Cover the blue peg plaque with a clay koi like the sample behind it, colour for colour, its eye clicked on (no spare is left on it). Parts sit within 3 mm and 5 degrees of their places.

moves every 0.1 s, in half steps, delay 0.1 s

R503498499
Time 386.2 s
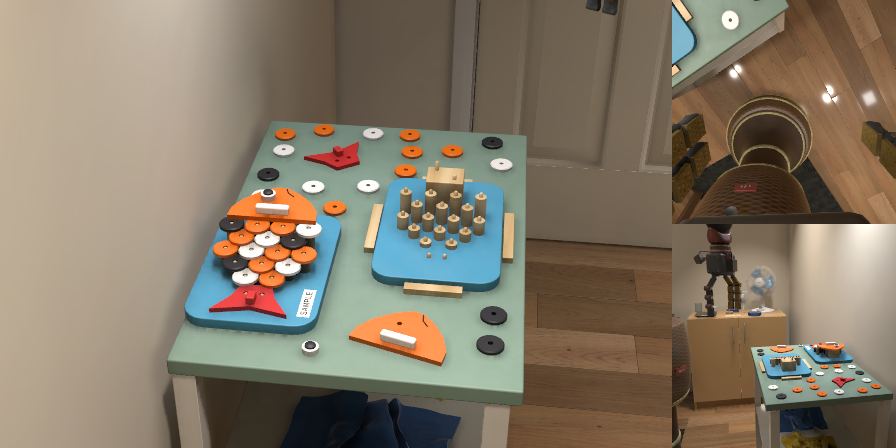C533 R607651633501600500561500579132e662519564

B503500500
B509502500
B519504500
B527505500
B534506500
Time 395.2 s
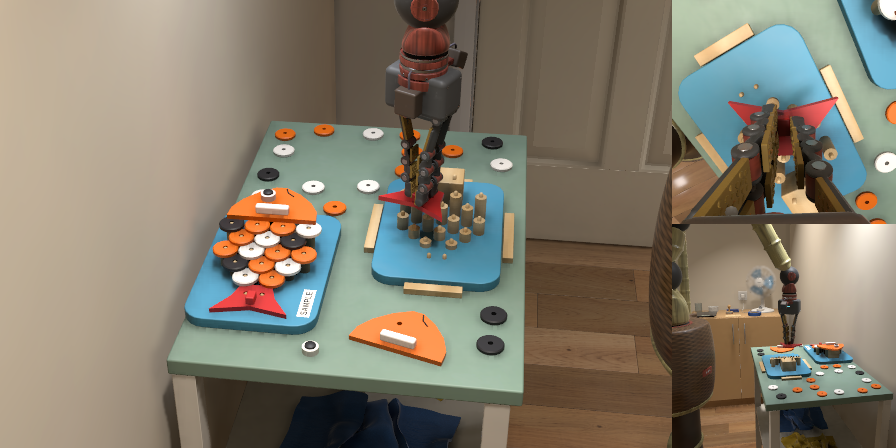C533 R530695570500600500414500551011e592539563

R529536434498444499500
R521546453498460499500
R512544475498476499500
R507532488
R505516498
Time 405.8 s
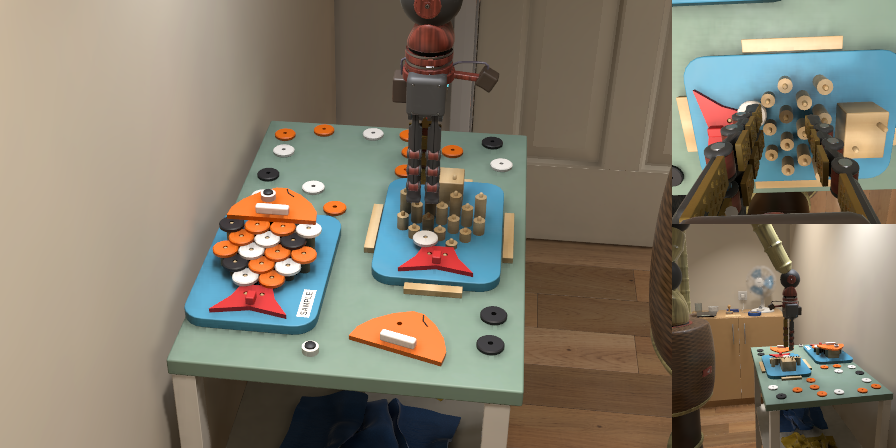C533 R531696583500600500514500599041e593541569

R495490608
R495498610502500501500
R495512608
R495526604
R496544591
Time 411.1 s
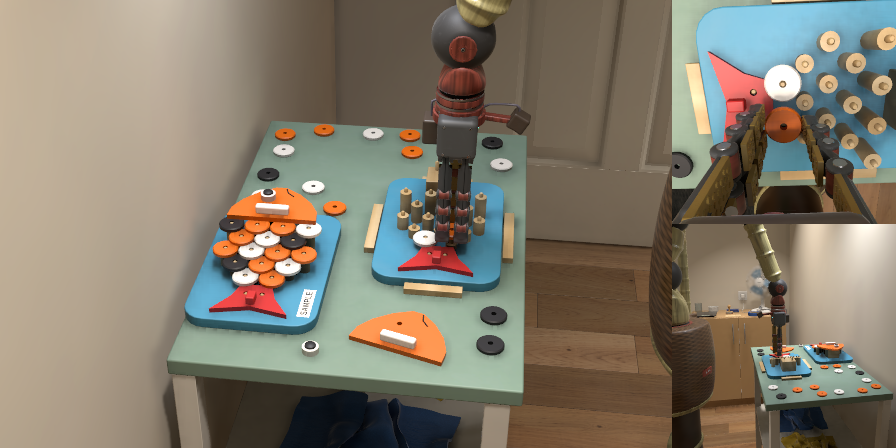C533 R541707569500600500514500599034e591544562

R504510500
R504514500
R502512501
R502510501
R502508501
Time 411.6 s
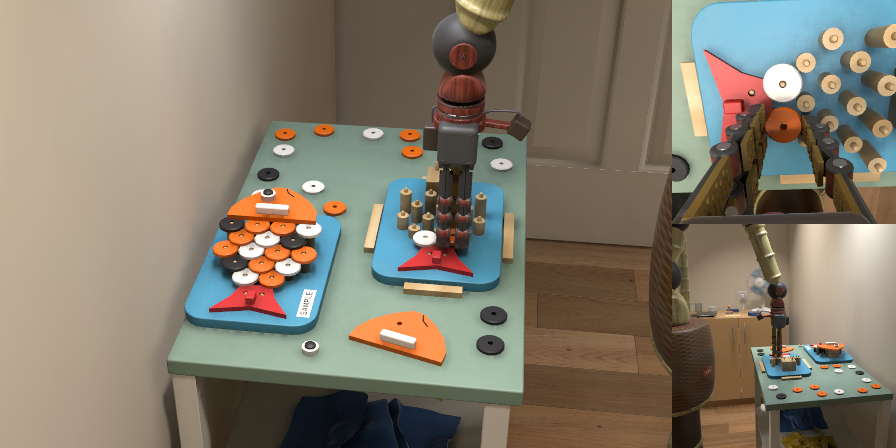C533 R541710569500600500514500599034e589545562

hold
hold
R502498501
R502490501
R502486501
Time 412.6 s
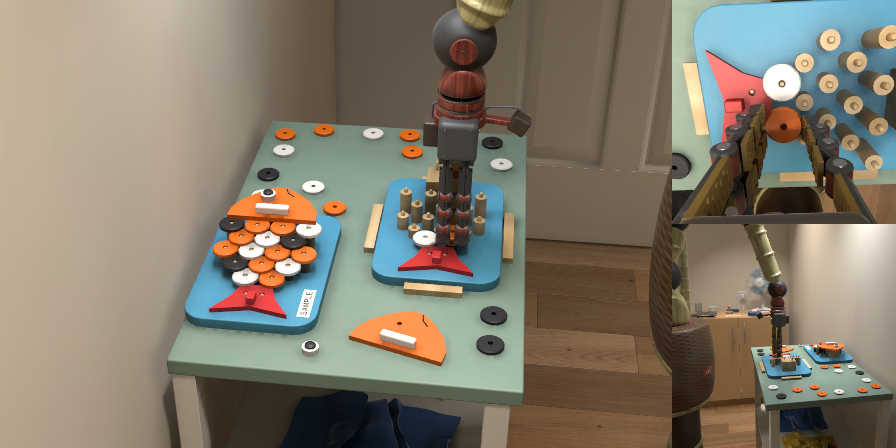C533 R541708569500600500514500599034e591544562

hold
R503500499
R502502501
R500504500
R500506500
R502506501
R502504501
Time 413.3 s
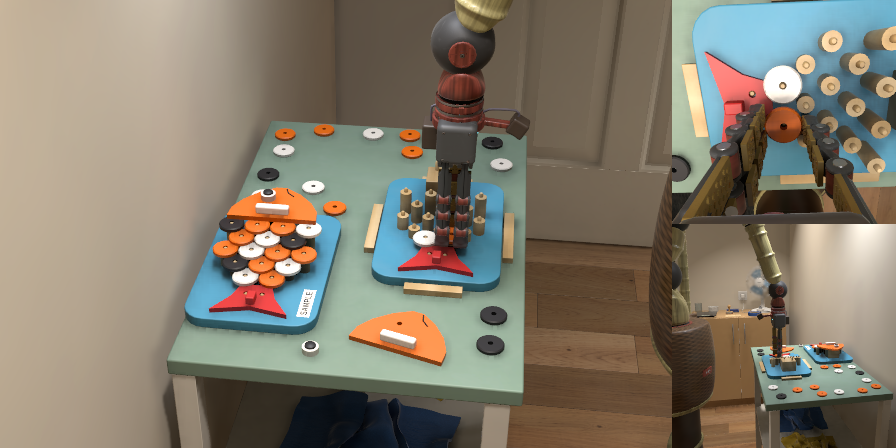C533 R541709569500600500514500599034e590545562

R502504501
R503504499
R503504499
hold
hold
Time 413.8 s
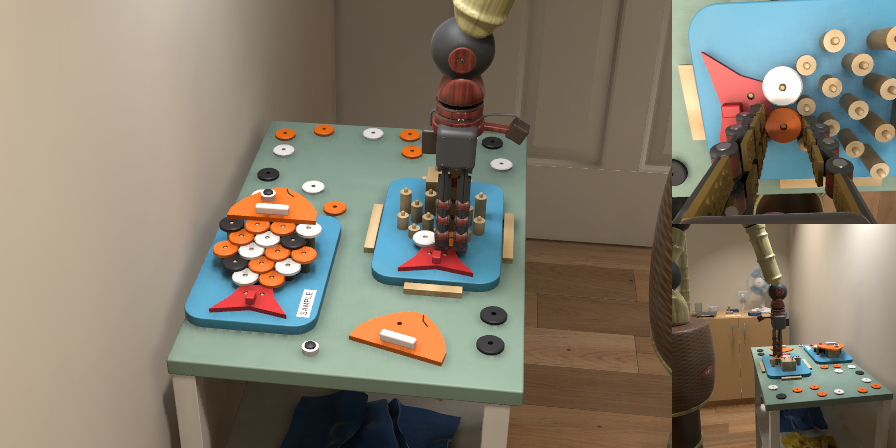C533 R541711569500600500514500599034e589546562

hold
R502498501500500500510
R502498501500500500506
hold
hold
hold
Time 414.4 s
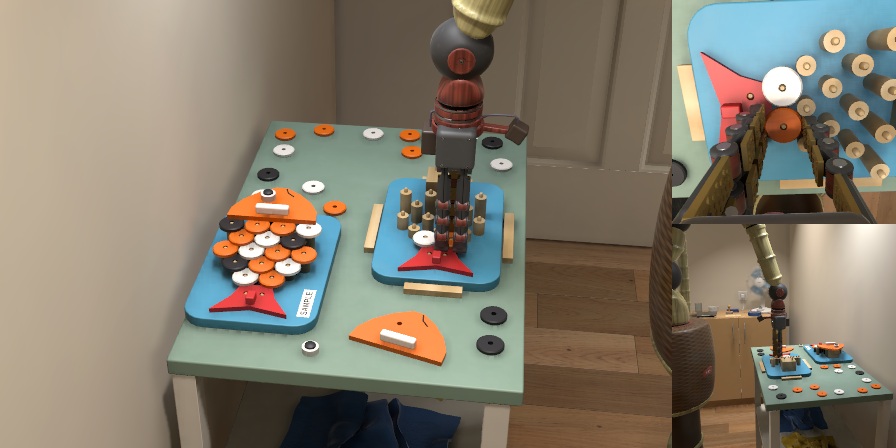C533 R541711569500600500514500599034e588547562

R504498500
R504488500
R505472498
R508460480500500500503
R518460449
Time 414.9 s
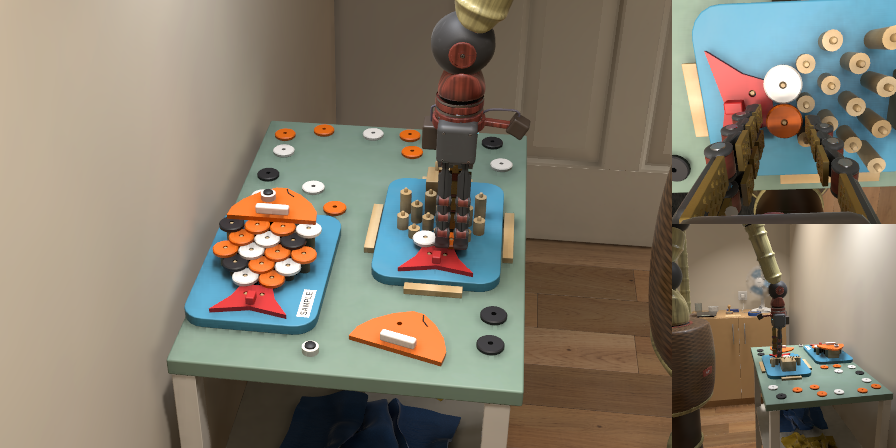C533 R541708569500600500514500599040e590545562

R528474419500500500500
R531492401
R536508396
R534518399
R531524413
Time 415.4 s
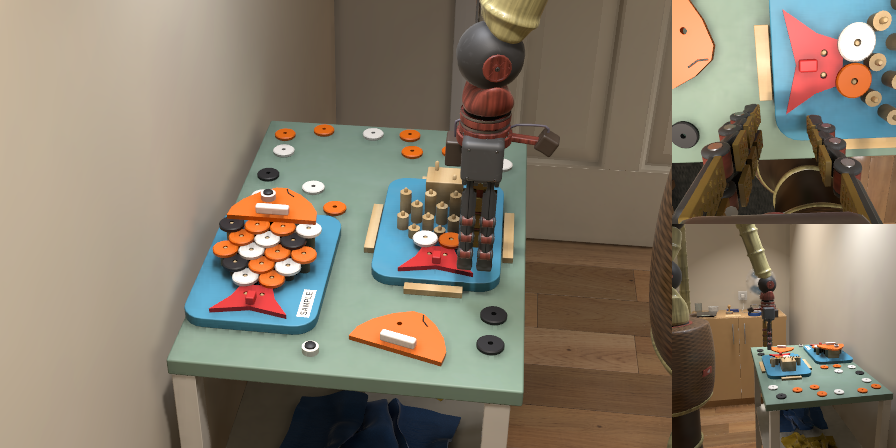C533 R548705547500600501514499599043e596540551

R525528428
R518528449
R513526468
R507518483
hold
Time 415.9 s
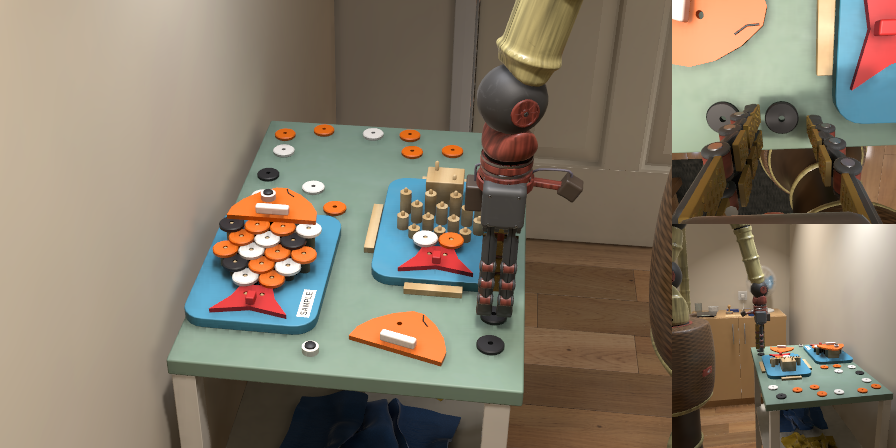C533 R552712533500600501514499599043e593544541

R504500500
hold
hold
R502508501
R502518501
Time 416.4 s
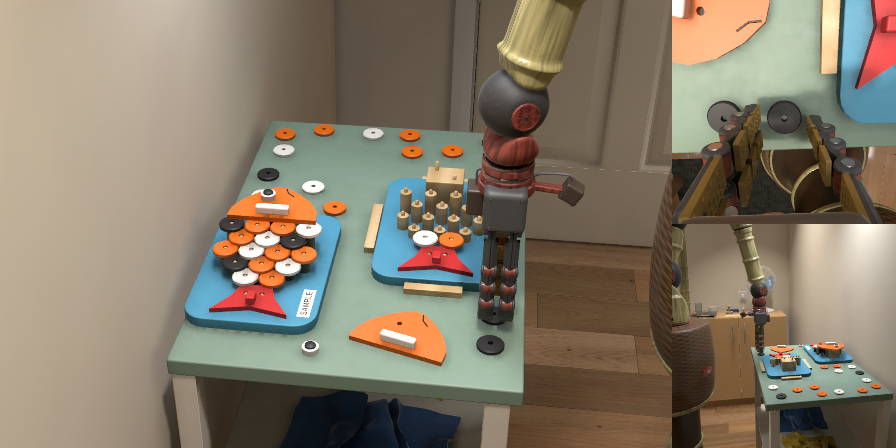C533 R552712533500600500514500599043e593545541

R502522501
R500516500
R502510501
hold
hold
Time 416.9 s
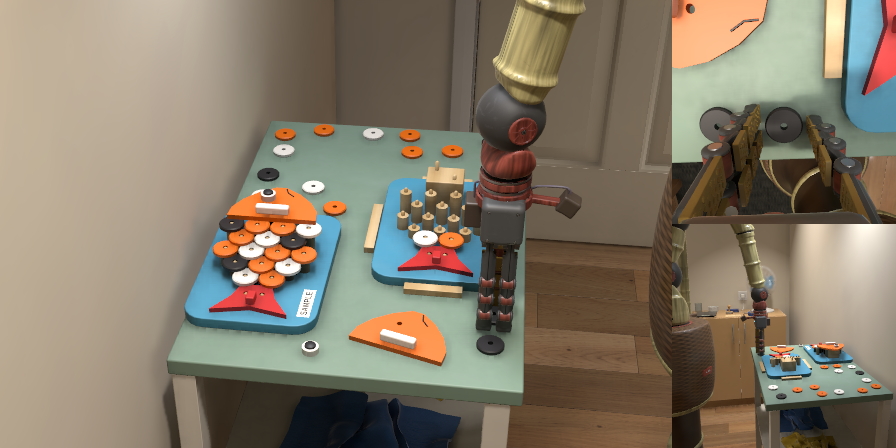C533 R552717533500600500514500599043e589548540

R503498499500500500486
hold
hold
hold
hold
hold
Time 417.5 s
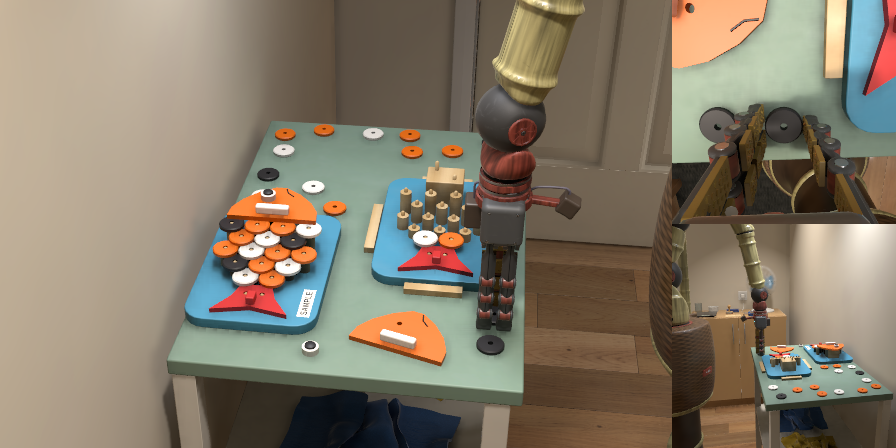C533 R552717533501600500514500599034e589549540

hold
hold
R502494501
R501480503
R498462510
R487448532
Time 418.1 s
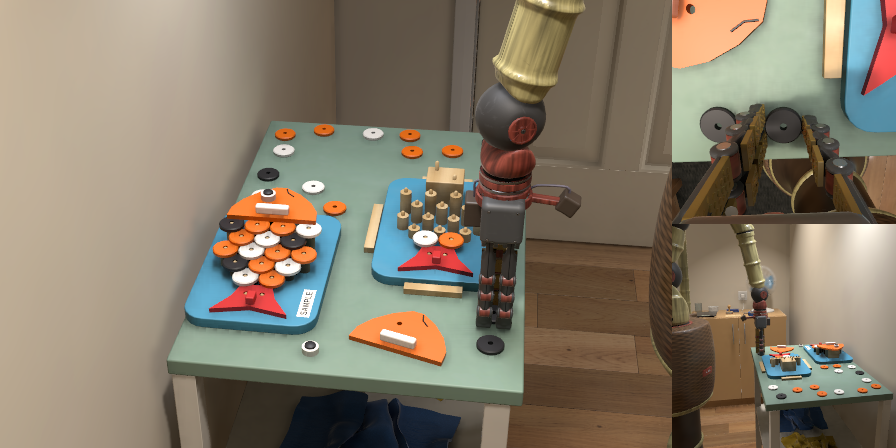C533 R552716533501600500514500599034e590548540

R474442554
R460448577
R453456589
R450468598502500501500
R447476599
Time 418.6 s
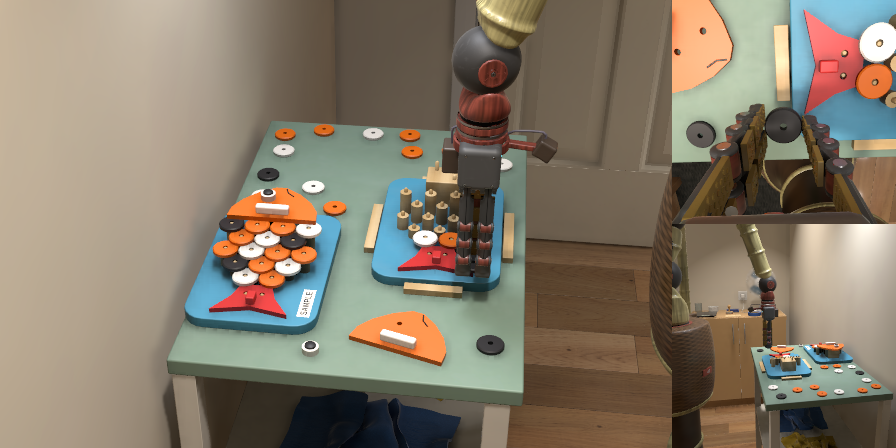C533 R544704548501600499514501599034e595541550

R450486598
R450494592
R460506579
R468516563
R480522539
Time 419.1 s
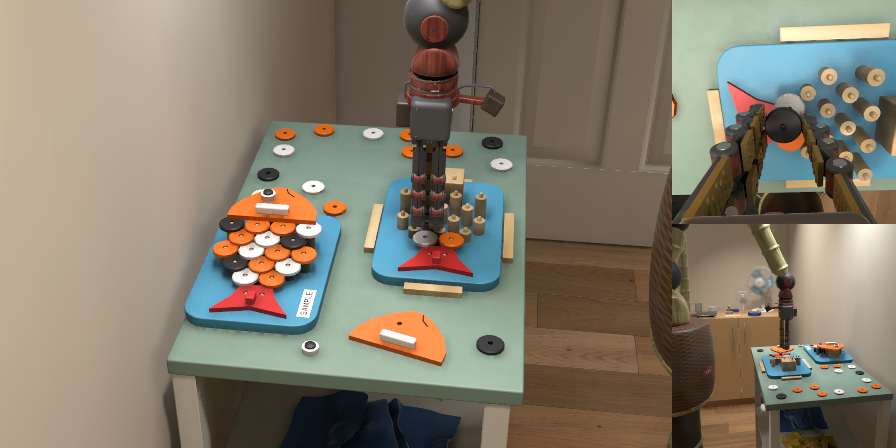C533 R531701571501600499514501599034e590543563

R489522522
hold
R504504501
hold
hold
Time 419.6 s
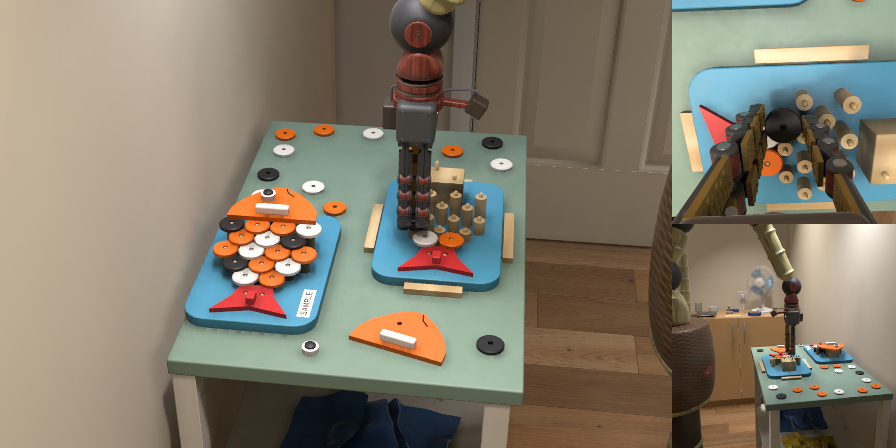C533 R528705576500600500514500599034e587547566

hold
R502504501
R502510501
R502512501
R503510499
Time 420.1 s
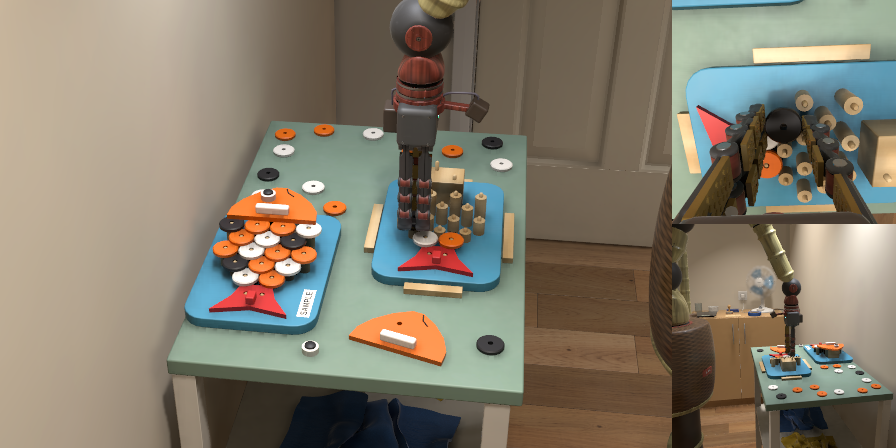C533 R528707576500600500514500599034e586547566

R503510499
R503510499
hold
hold
hold
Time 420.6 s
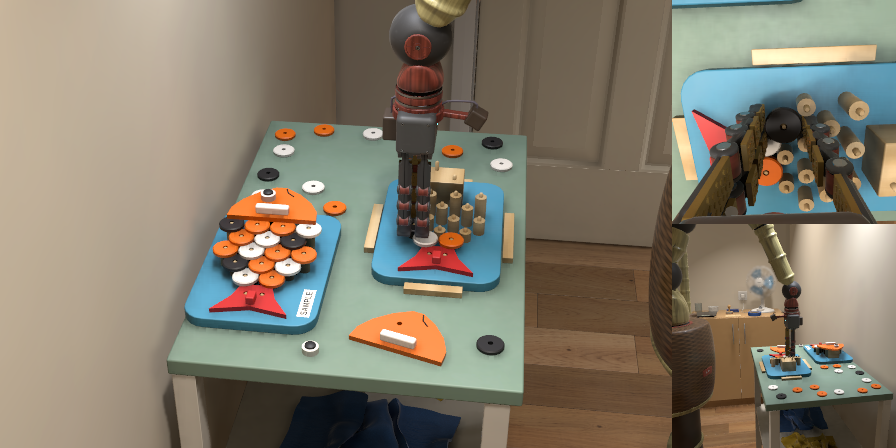C533 R528709576500600500514500599034e584549566

R504496501500500500510
R504498501500500500506
hold
R503498499
hold
hold
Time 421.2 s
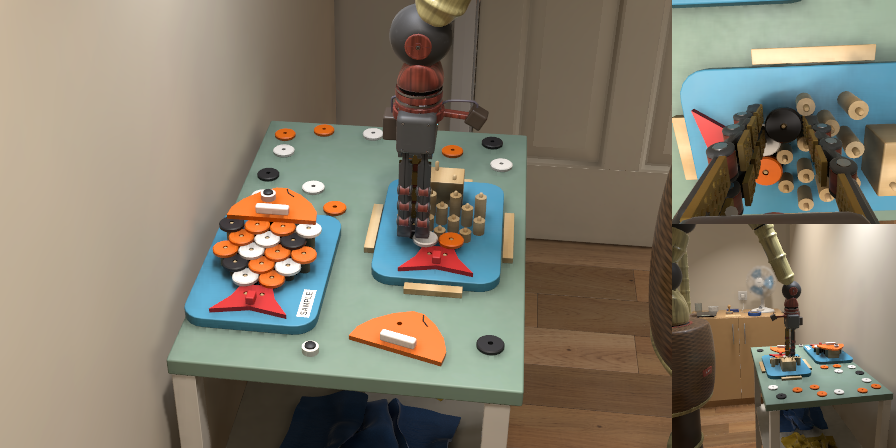C533 R528709576500600500514500599040e584549566

R504494501
R504478501
R507460505500500500503
R518444525
R535438547
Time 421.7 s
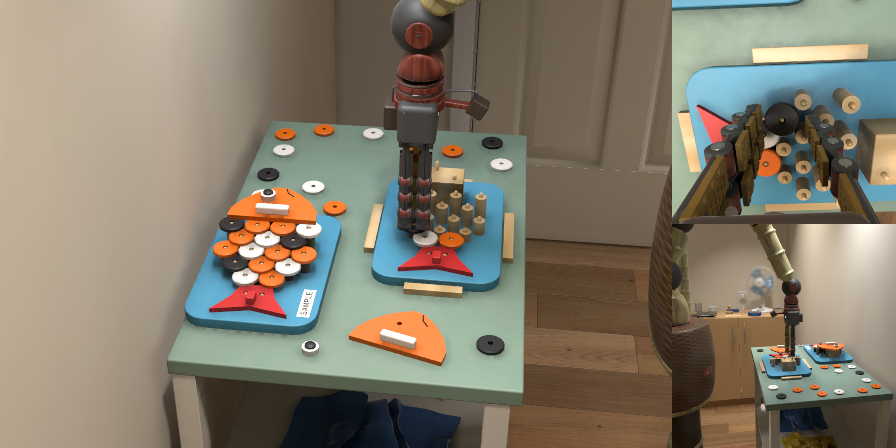C533 R529705577500600500514500599040e586547566

R553446573
R563460586
R570478595
R569488597
R571500597
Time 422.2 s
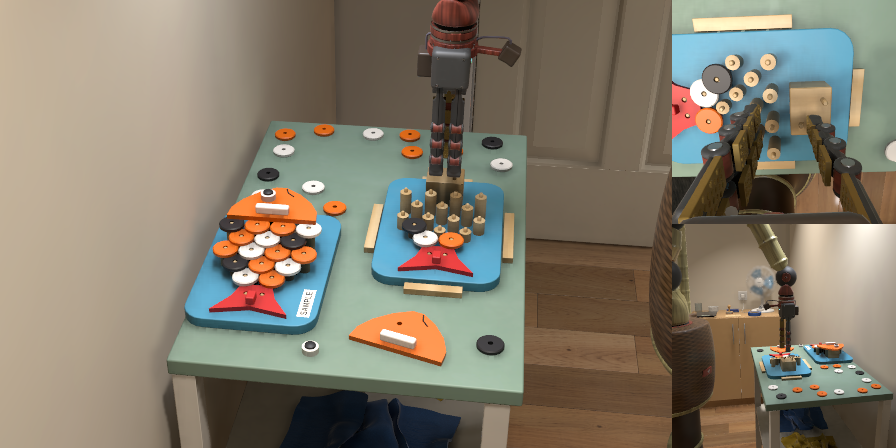C533 R542694597500600499514501599043e599538574

R569506597503500499500
R570516595
R568524594
R566538589
R558548580
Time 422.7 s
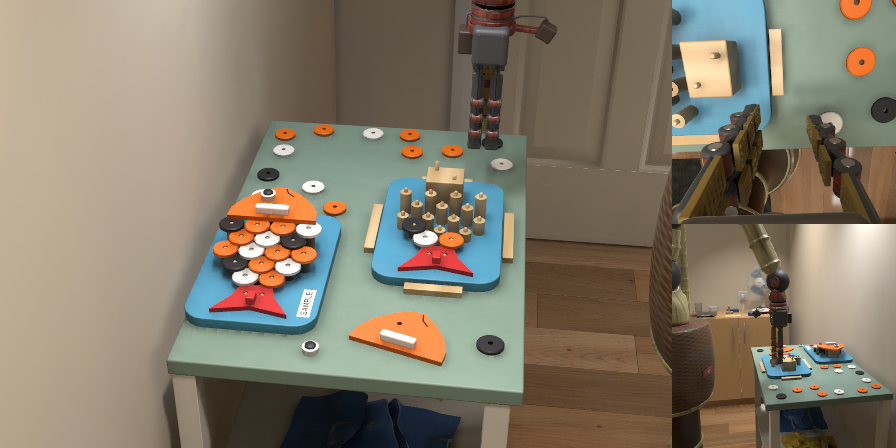C533 R558698620500600499514501599043e606538586

R546554562
R532554543
R519548523
R510538508
R503518503
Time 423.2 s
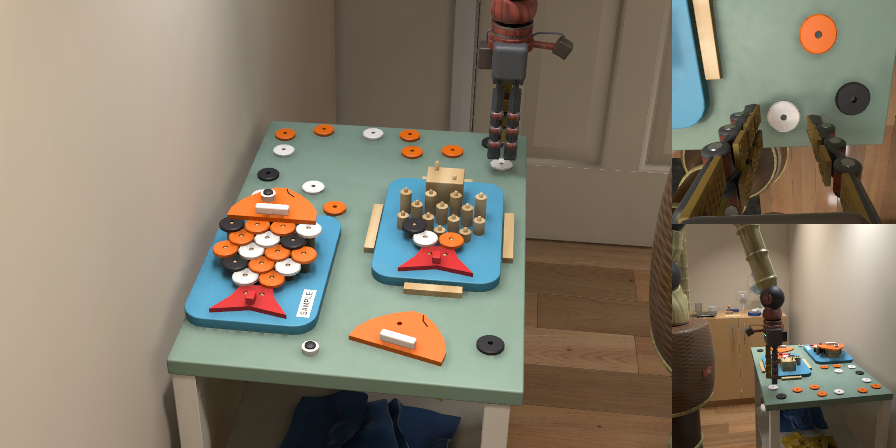C533 R567711632500600499514501599043e605546599

hold
hold
hold
hold
R501510496
R504518495
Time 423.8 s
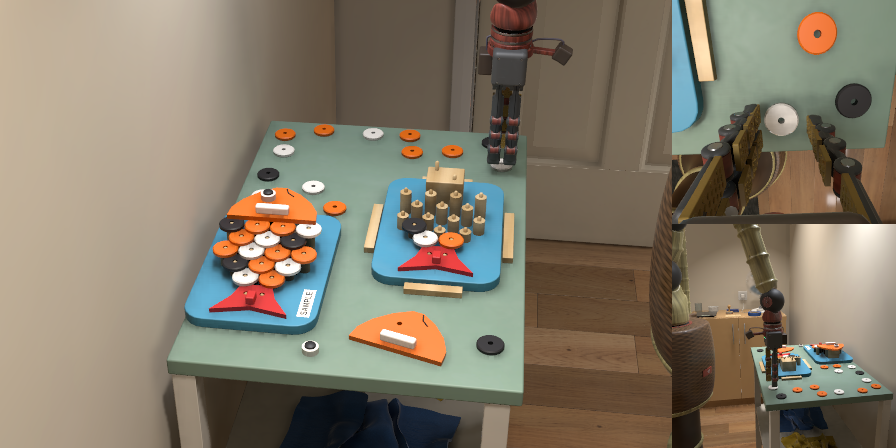C533 R567712632500600500514500599043e604548600

R505522493
R503518497
R503512499
hold
hold
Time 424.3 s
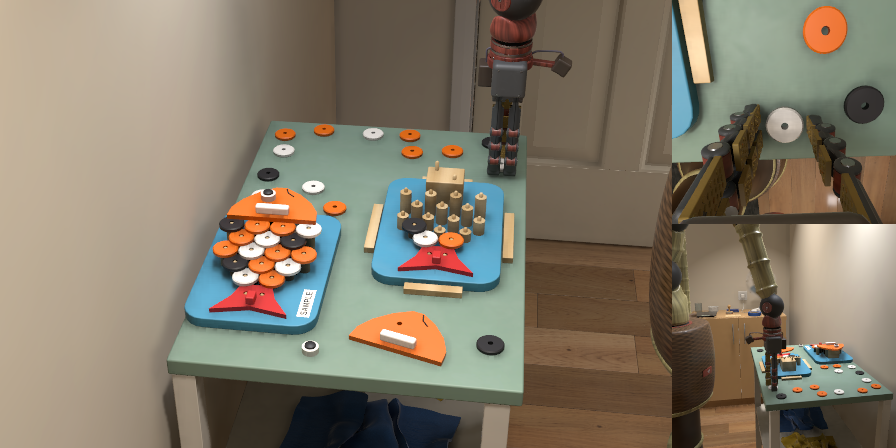C533 R567717632500600500514500599043e602551602

R503498499500500500486
R503498499
hold
hold
hold
hold
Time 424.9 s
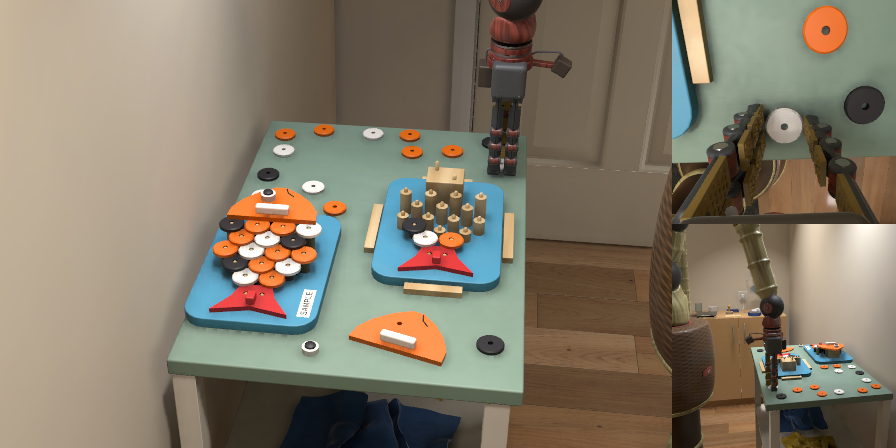C533 R567717632500600500514500599034e602551602

R502498501
hold
R502496501
R503482499
R500464494
R494448476
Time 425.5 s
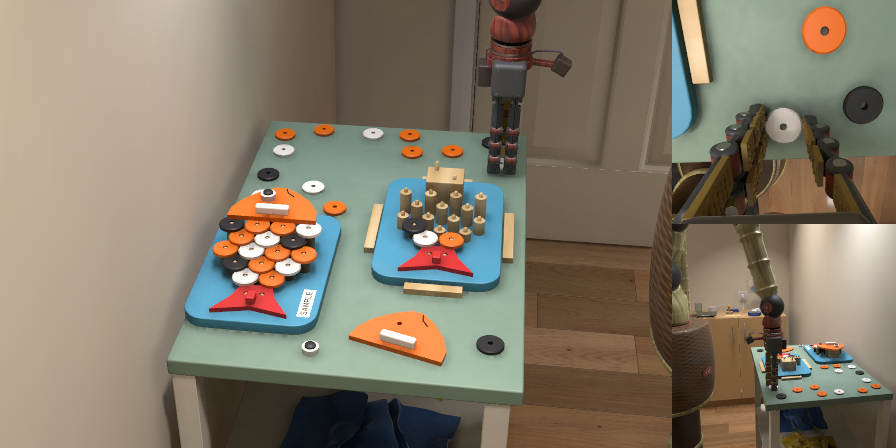C533 R567716632500600500514500599034e602551601

R488440454
R478440433
R471446417
R469456406
R468464403
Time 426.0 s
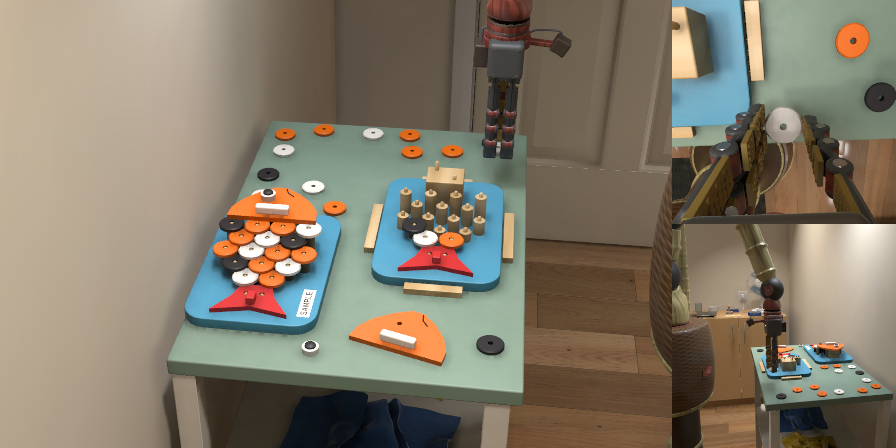C533 R563703619500600501514499599034e606540589

R467474400497500501500
R467480400
R466488398
R466496398
R468508403
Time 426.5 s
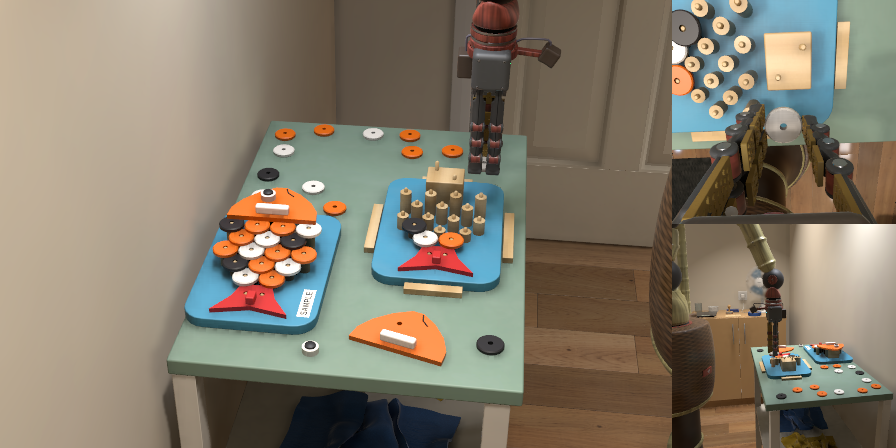C533 R554696595500600501514499599034e605536574

R471518413
R478528431
R485534451
R494534472
R499528487
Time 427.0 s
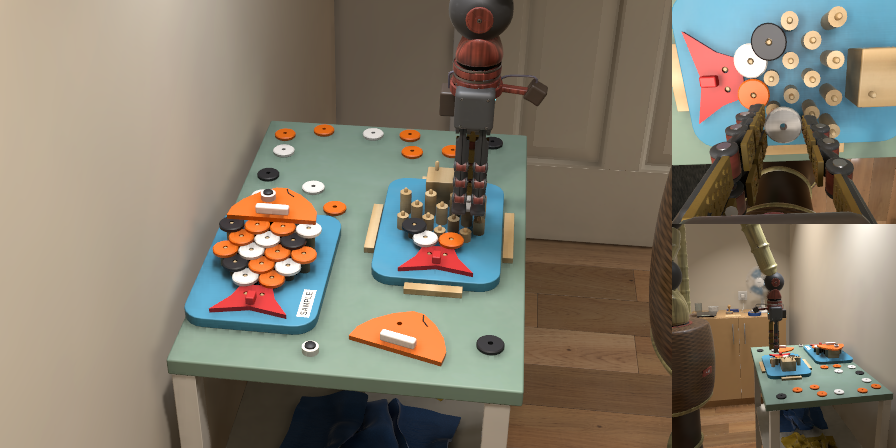C533 R547701575501600501514499599034e598539565

R500514496
hold
hold
hold
R504506501
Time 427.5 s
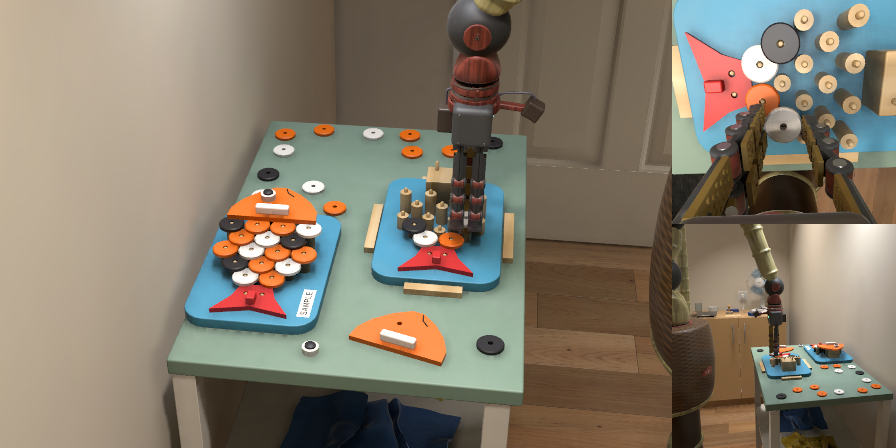C533 R546705574500600500514500599034e595542564

R504512501
R503514499
R503510499
R503510499
R504508501
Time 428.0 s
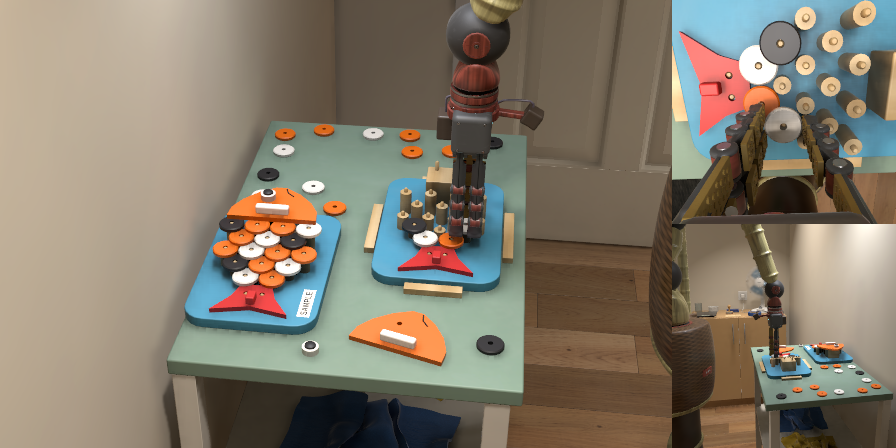C533 R546708574500600500514500599034e593543565

R502504501
hold
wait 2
R503498499500500500510
R503498499500500500506
hold
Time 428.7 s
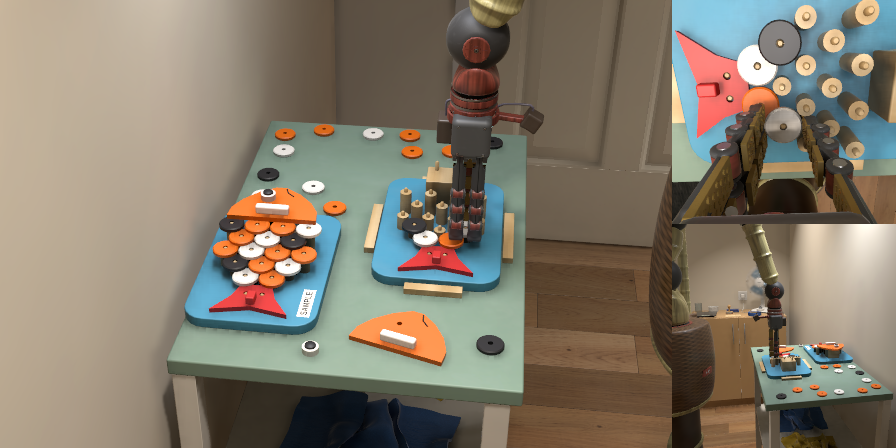C533 R546709574500600500514500599034e592544565

hold
hold
hold
hold
hold
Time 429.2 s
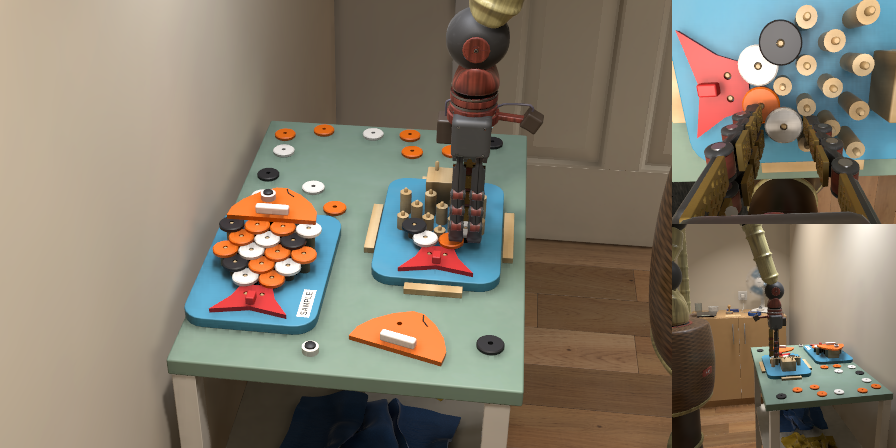C533 R546709573500600500514500599039e592544565

R504488501
R504472501
R500454515
R497442535
R490440563500500500503
R483448584
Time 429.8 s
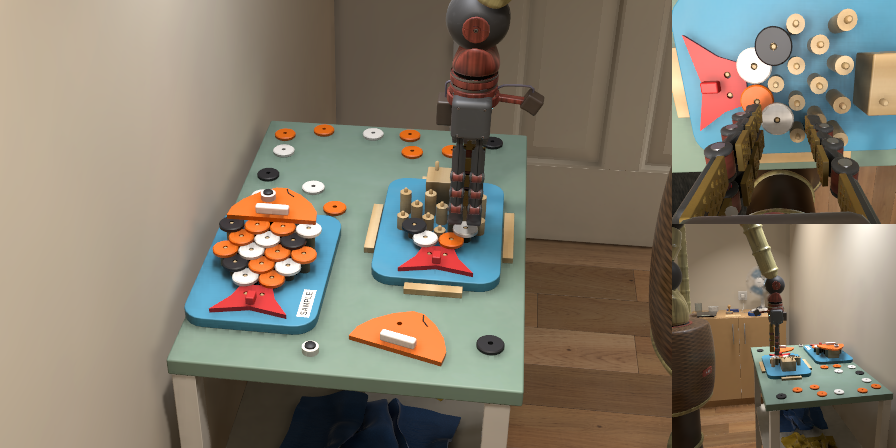C533 R546702577500600500514500599040e597540566

R482462598
R479474606
R480482608
R480490608
R480498608
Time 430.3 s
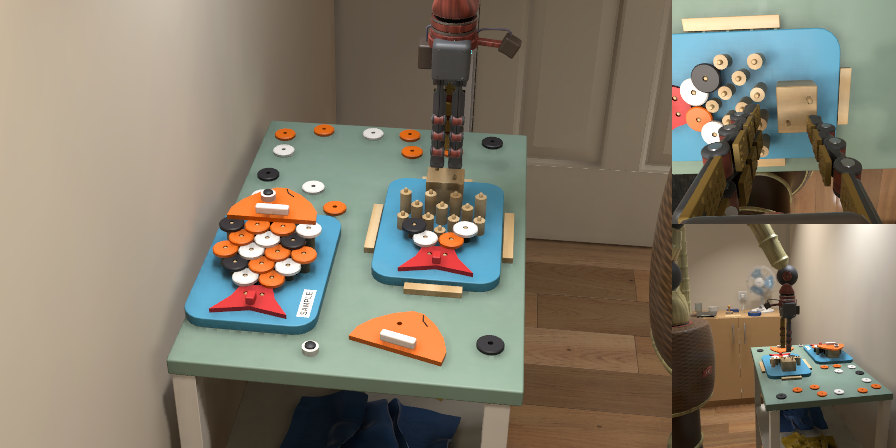C533 R540693601500600499514501599043e600538577

R480506608
R480516608
R481526607
R482538598
R483548586
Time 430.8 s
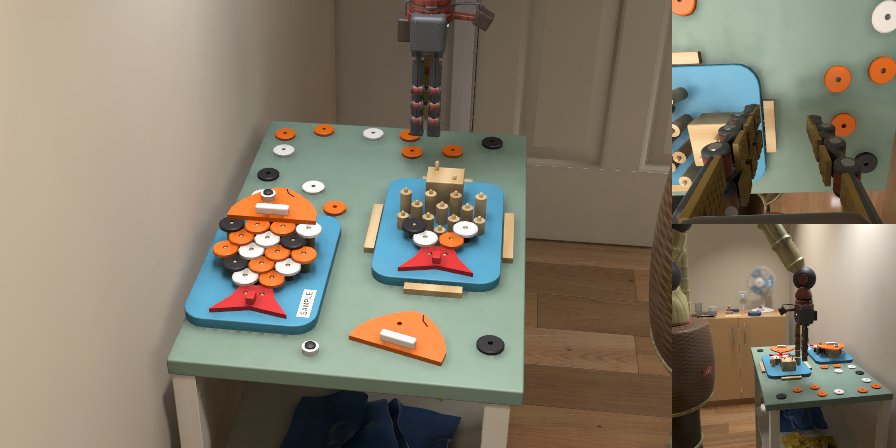C533 R535696628501600499514501599043e595546591

R488556566
R492558546
R497550525
R500540511
R503526503
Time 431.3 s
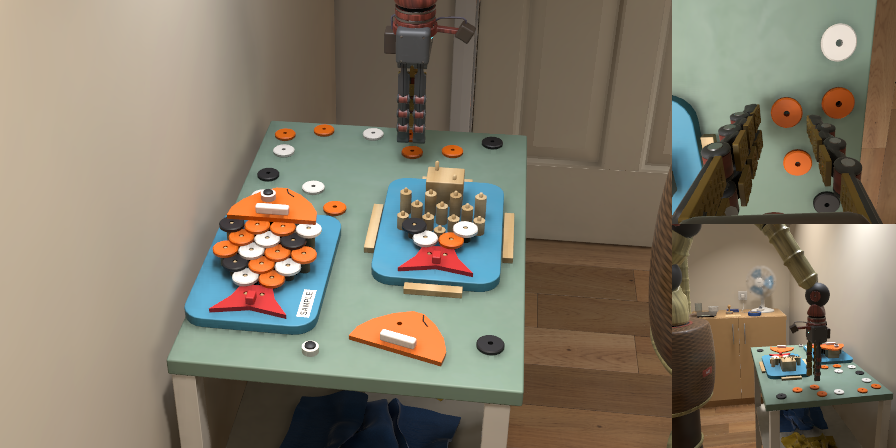C533 R531709643501600499514501599043e588558603

hold
hold
hold
hold
R503508499
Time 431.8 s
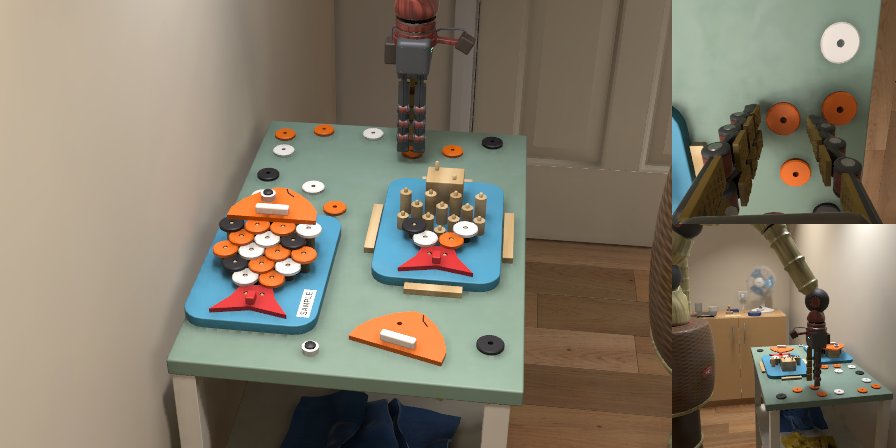C533 R531712644500600500514500599043e587560604

R504518500
R505522498
R504516500
R503508499
R502504501
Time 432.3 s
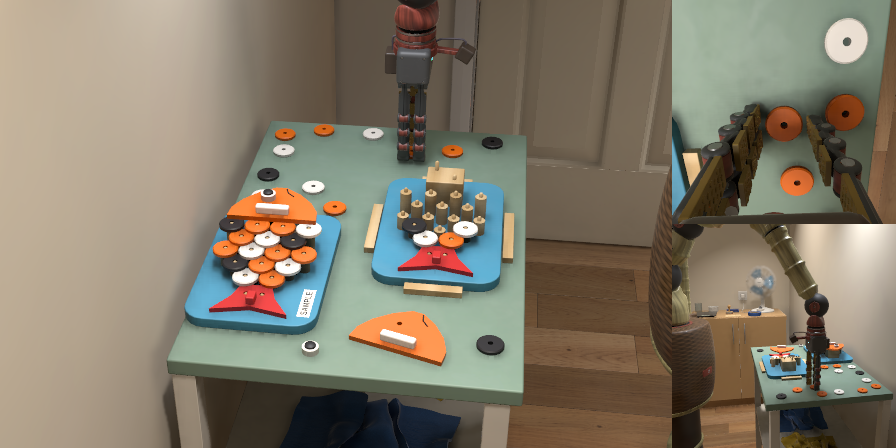C533 R532717644500600500514500599043e586563605

hold
Re480510511
R503496499500500500486
hold
hold
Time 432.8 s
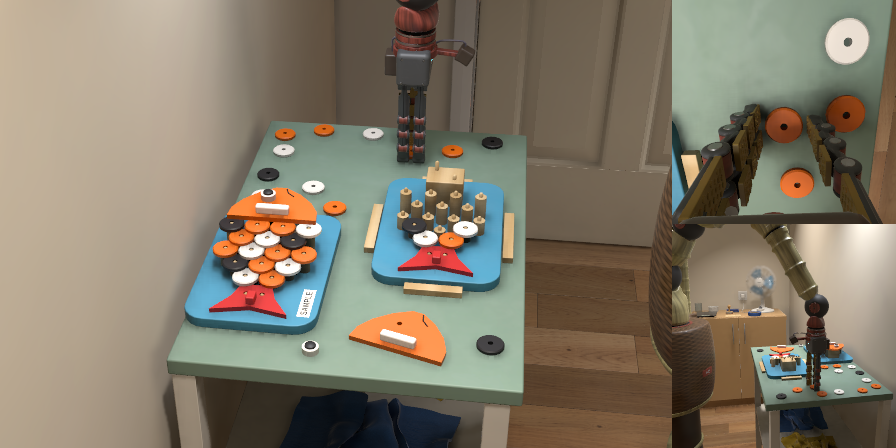C533 R532717643501600500514500599043e585563605

hold
hold
hold
hold
hold
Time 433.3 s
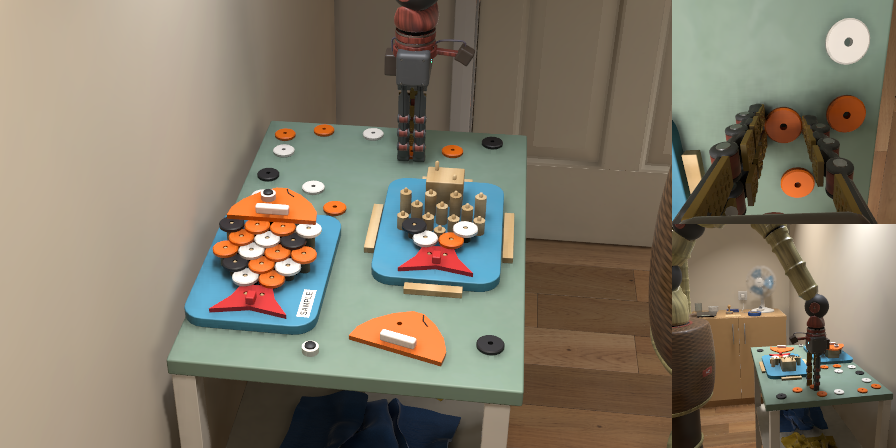C533 R532717643501600500514500599034e585563605

R502496501
R503482499
R503464497
R504442484
R507430466
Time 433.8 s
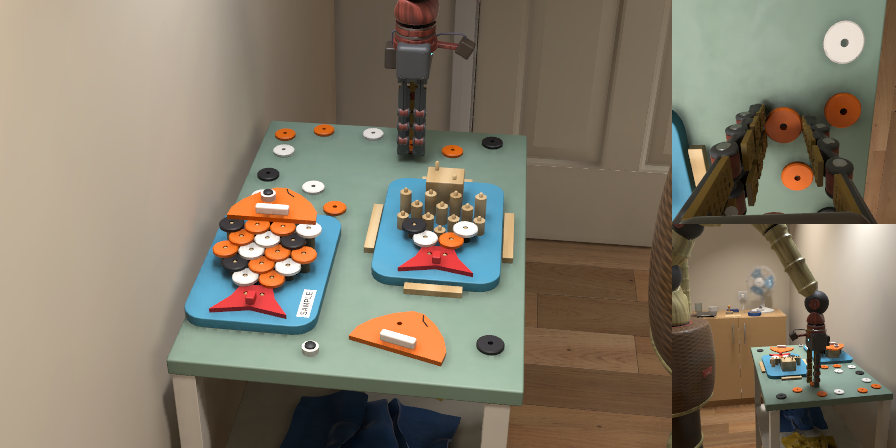C533 R531713643500600500514500599034e586561604

R508426443500500500500
R509432424
R509446409
R510458400
R511472397
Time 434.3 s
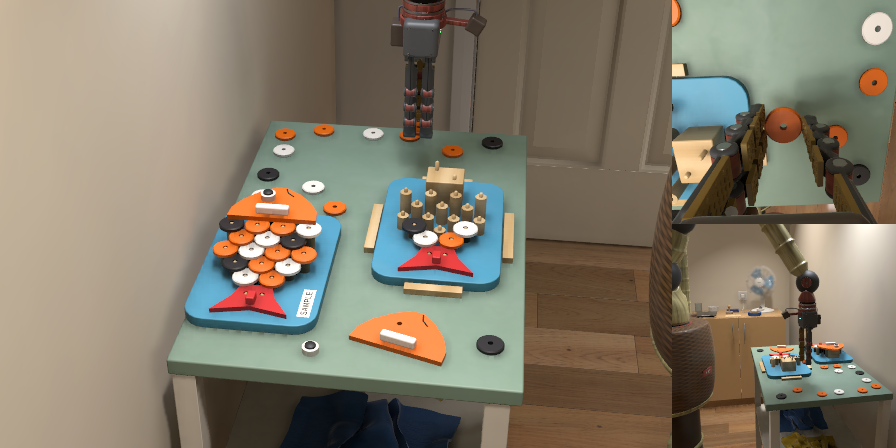C533 R533697626500600501515499599034e593547592

R512480395
R511488392
R512494390
R511504392
R512512395
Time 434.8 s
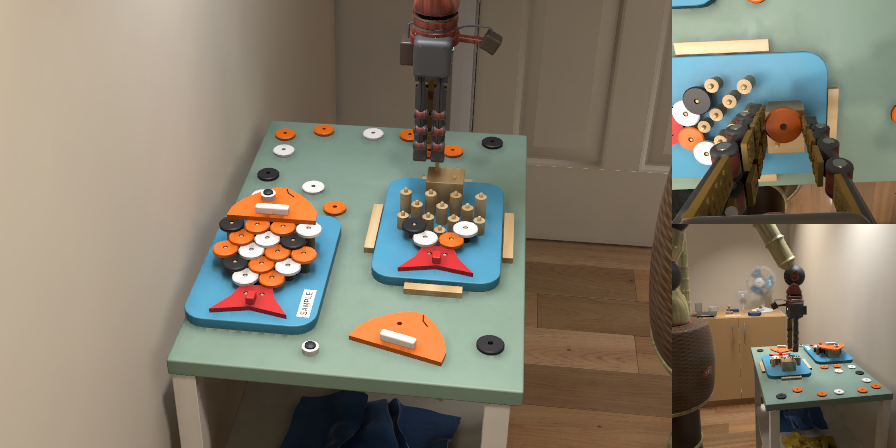C533 R535693599500600501514499599034e596539577

R512522401
R510528411
R507536429
R506540448
R505536472
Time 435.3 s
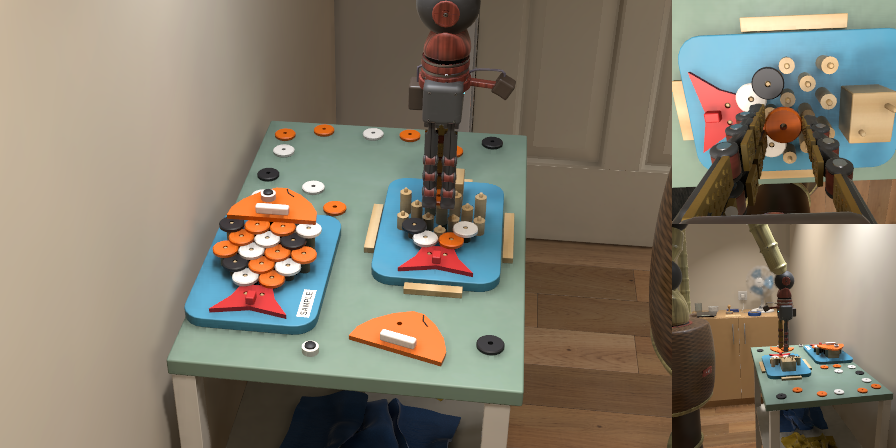C533 R537700578501600501514499599034e594540566

R505526487
R503514497
hold
hold
hold
R503504499
